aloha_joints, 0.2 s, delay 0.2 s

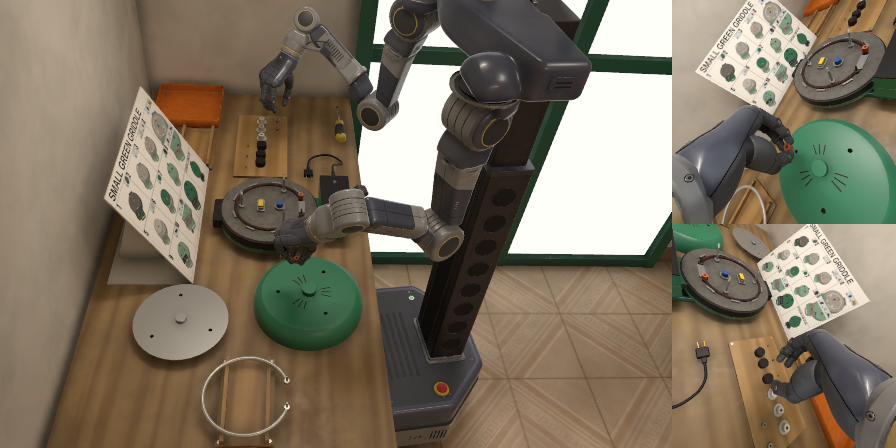R joints 47 17 -4 106 41 -109 -61, 388 -341 163, 0 0 -100, 80 60 0, 28, tips 15 25 125, 24 68 125, 6 68 125, -10 40 66, -21 39 60. L joints 21 8 1 113 33 -100 -50, 408 224 151, 0 0 -100, -76 64 -1, 4, tips 15 -36 124, 24 -56 125, 6 -53 125, -10 -43 56, -22 -42 51. Torso joints 665. Base. Camera 548 1085 1092, -18 -70 -69, -98 17 8
[0.366, 0.137, 0.018, 1.976, 0.574, -1.740, -0.877, 0.04, 0.015, -0.036, 0.124, 0.024, -0.056, 0.125, 0.006, -0.053, 0.125, -0.010, -0.043, 0.056, -0.022, -0.042, 0.051, 0.817, 0.291, -0.072, 1.848, 0.708, -1.911, -1.072, 0.29, 0.015, 0.025, 0.125, 0.024, 0.068, 0.125, 0.006, 0.068, 0.125, -0.010, 0.040, 0.066, -0.021, 0.039, 0.060, 0.665, 0.000, 0.000, 0.000]

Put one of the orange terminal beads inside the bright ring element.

[0.485, 0.204, 0.133, 1.860, 0.506, -1.657, -0.840, 0.00, 0.016, -0.046, 0.121, 0.022, -0.050, 0.123, 0.006, -0.048, 0.122, -0.010, -0.043, 0.055, -0.021, -0.041, 0.051, 0.817, 0.290, -0.072, 1.848, 0.708, -1.911, -1.072, 0.29, 0.015, 0.025, 0.125, 0.024, 0.069, 0.125, 0.006, 0.068, 0.125, -0.010, 0.040, 0.066, -0.021, 0.039, 0.060, 0.665, 0.000, 0.000, 0.000]
